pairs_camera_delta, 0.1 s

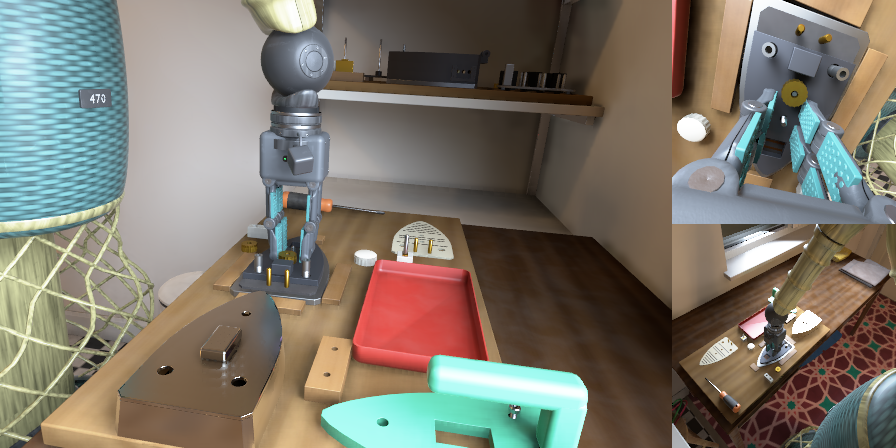R -58 25 629, -5 95 30, -99 -9 11, 27. Camera 280, 5 -95 -31

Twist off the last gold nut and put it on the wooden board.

position x=+1 y=+5 z=-15 rotation rx=+0.2 ry=+0.1 rz=+0.0
